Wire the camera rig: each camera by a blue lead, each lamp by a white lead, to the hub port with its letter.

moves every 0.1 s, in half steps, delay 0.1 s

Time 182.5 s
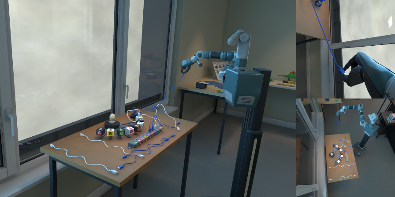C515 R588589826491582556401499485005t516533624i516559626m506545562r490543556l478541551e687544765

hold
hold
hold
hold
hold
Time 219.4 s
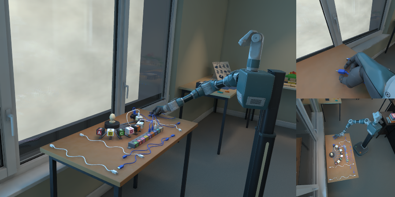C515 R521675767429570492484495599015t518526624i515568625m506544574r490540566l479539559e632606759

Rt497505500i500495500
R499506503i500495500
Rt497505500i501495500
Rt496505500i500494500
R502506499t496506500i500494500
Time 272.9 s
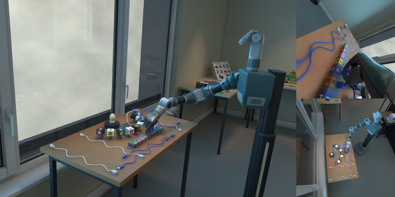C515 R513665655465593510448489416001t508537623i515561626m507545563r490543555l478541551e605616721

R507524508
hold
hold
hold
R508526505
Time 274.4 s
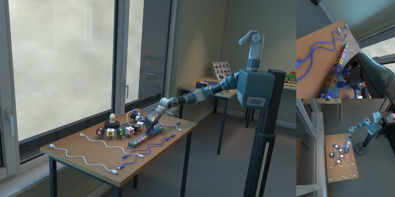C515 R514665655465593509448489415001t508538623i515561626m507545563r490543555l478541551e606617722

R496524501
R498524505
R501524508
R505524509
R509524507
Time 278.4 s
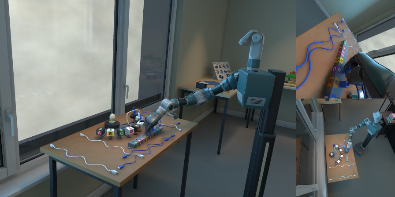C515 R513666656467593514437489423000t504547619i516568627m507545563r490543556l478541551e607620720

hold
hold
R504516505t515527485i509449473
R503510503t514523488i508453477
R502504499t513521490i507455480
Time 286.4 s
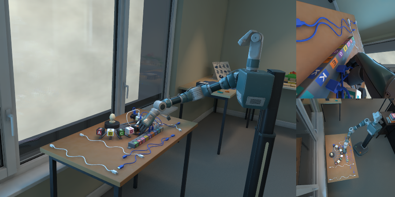C515 R503673665456588517463500407006t515532625i515561626m506543574r490541566l478539560e601611719

Rt503522493i504479492m500500497r500500497l501500497
Rt503531488i505472487
Rm500500497r500500497l501501497
Rt504529488m500500497r500500497l501500497
Rm500500497l500500498
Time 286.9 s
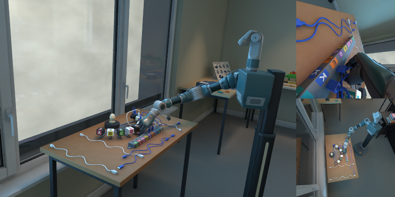C515 R503673665456588517463500407003t513533625i517558626m506543571r490541563l479539557e601611719

Rm500500497r500500497l500500498
hold
Rm500500497r499501497l500501498
hold
Rm500500497l500501498
Rm500500497r500501498
hold
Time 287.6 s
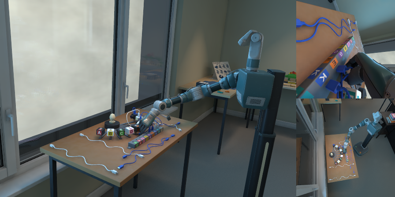C515 R503673665456588517463500407003t512534625i516559626m506544565r490541557l478541552e601611719

hold
R508492493m500501499r500501499l500501499
R512484487
R514462480
R513442472501498504500
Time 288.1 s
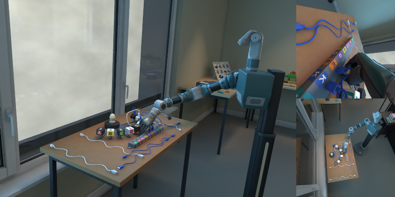C515 R505671664456588517463500407003t512533625i516559626m506545563r490543556l478542551e601611720

R514432463502494506500
R518440461504492505500
R518456463504490505500e491482504
R516472468501490504500e494486502
R510486481
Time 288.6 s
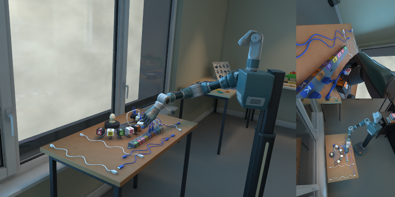C515 R508657655451586516469500405003t512534625i516559626m506545563r490543556l478542551e600607723

hold
hold
hold
R517500489501496504500
R535502480502490506500
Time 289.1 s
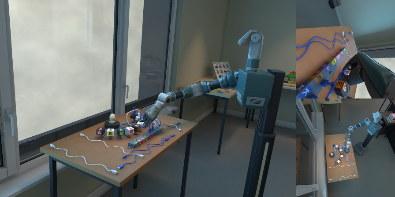C515 R509656653451586515471500404003t511534625i516559626m506545563r490543556l478542551e600606723

R558512472504484509500
R568522466503478514500
R576540459503470518500
R574554457503466520500
R560564467503468518500
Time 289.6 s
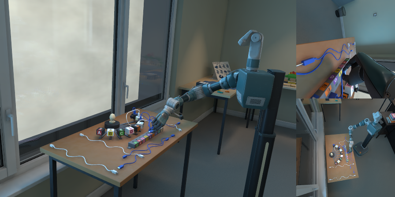C515 R525662645438579506490500400003t509534624i517558626m506545563r490543556l478542551e606611728

R543562478501476515500t511528489
R523548487499484509500
R512532493500492504500
R505514496t508528489
hold
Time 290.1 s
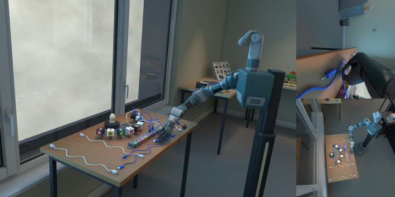C515 R532674641431572496506500400003t509534624i517558626m506545563r490543556l478542551e610617729

hold
hold
hold
R502500499501500502500
hold
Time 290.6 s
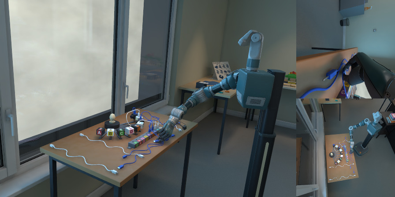C515 R532674641431572496506500400002t508534624i517558626m506545563r490543556l478542551e610618729

Rt506519494i502482493
R501500497t501504499i500496499
Rt500499500i500501500
R501498497t501499500i501501500
Rt501499500i501502500
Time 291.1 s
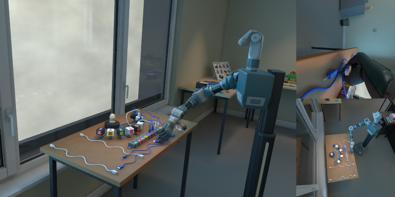C515 R532674641430572496506500400005t507532624i516559626m506545563r490543556l478542551e611618729

Rt501498500i500502500
Rt503495500i499507500m500500502r500499502l500499501
Rt505490500i498513499m500497504r500498506l501497503
Rt505491500i499511499m500499507r500499505l500499504
Rt504495500i499506499m500500504r500499503l500499503
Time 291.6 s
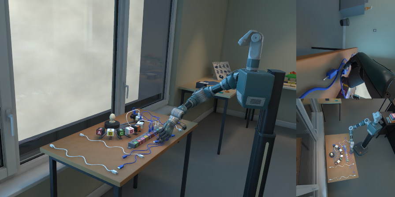C515 R532674641430572496506500400017t511524624i515569626m506543566r490541559l478540553e611618729

Ri500501500m500500506r500500502l501499505
Rt502500500m500500505r500500502
Rr500500502l501500504
Rr500500502l500500502
R504492499499500498500r500500502
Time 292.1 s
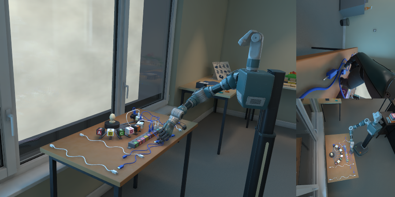C515 R532674641430572496506500400022t514521624i515573625m506543573r490541563l479539559e611618729

R508474499501502491500m500500501r500500502
R513458500502506482500r500500502
R509454501501512474500
R505460502499518468500
R501466502498526467500
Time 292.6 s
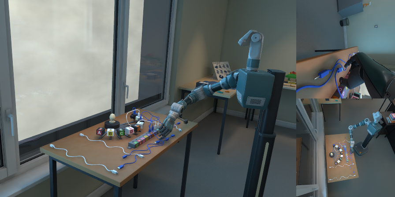C515 R534667642441581500500500400022t515521624i515573625m506543574r490541566l479539559e608613730

R499472503496532467500
R496478501494536468500
R496480501493536470500e484488485
R495482504491538471500
R495486504489538472500
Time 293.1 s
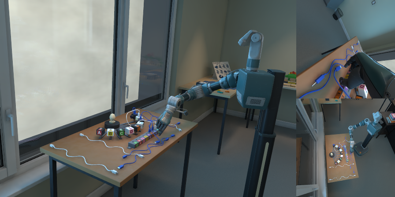C515 R534661643469595509471499404022t515521624i515573625m506543574r490541566l479539559e604610727

R497490503488538473500
R497492503486538475500
R496494506485538476500
R496496508485538476500
R498496507481536477500
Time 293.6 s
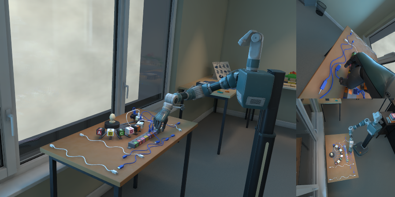C515 R534659645496600502439499420022t515521624i515573625m506543574r490541566l479539559e603610725

R499498509480536480500
R498500511478536481500
R498502511476538481500
R498504511475538484500
R500506511474536486500
